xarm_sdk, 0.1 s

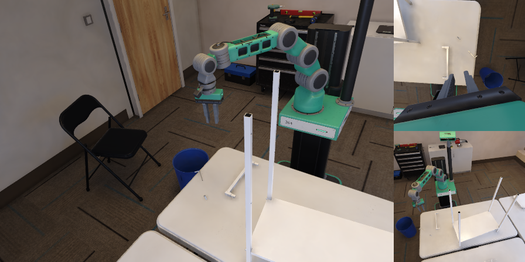R 545 -272 354, -2 3 -100, 27 -96 -4, 28. Camera 1398 333 1050, -63 -52 -58, -57 82 -11
arm.set_servo_cartesian([545.0, -272.3, 353.7, -177.9, 0.6, 15.9])
arm.set_gripper_position(219)

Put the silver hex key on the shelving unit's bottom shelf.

arm.set_servo_cartesian([552.5, -288.5, 299.6, -177.6, -0.8, 21.4])
arm.set_gripper_position(203)
